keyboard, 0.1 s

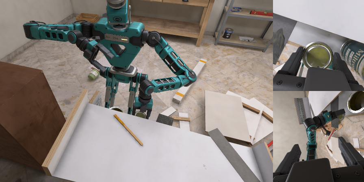R -141 491 700, 78 47 -41, -47 88 10, 94. L 42 765 569, -12 98 -14, -99 -12 2, 73. Camera 846, 2 70 71, 100 -3 0

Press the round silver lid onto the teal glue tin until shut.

R> d2 f3 s1 k1 L> a2 r9 w5 i3 q1 j3 x10
